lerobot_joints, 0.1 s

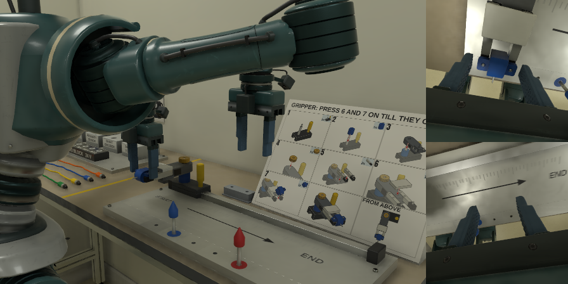R joints 117 66 -111 125 -79 87 56, 358 -264 181, -1 0 -100, 3 -100 0, 55. L joints 82 17 -93 126 81 -90 -71, 271 11 90, 1 0 -100, 0 -100 0, 68. Torso joints 407. Base. Camera -284 -775 388, 69 68 -23, 70 -71 0
{"right_j1.pos": 116.9, "right_j2.pos": 66.1, "right_j3.pos": -111.0, "right_j4.pos": 125.3, "right_j5.pos": -78.7, "right_j6.pos": 87.3, "right_j7.pos": 55.5, "right_grip.pos": 50, "left_j1.pos": 82.3, "left_j2.pos": 17.2, "left_j3.pos": -93.0, "left_j4.pos": 126.1, "left_j5.pos": 80.6, "left_j6.pos": -89.9, "left_j7.pos": -70.9, "left_grip.pos": 62, "t1.pos": 406.8, "forward.pos": 0.0, "left.pos": 0.0, "turn_left.pos": 0.0}

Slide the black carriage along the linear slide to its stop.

{"right_j1.pos": 114.8, "right_j2.pos": 59.8, "right_j3.pos": -110.2, "right_j4.pos": 124.3, "right_j5.pos": -78.6, "right_j6.pos": 84.7, "right_j7.pos": 60.3, "right_grip.pos": 34, "left_j1.pos": 84.5, "left_j2.pos": 18.8, "left_j3.pos": -90.1, "left_j4.pos": 127.4, "left_j5.pos": 84.2, "left_j6.pos": -91.4, "left_j7.pos": -71.5, "left_grip.pos": 62, "t1.pos": 406.9, "forward.pos": -0.2, "left.pos": 0.0, "turn_left.pos": 0.0}
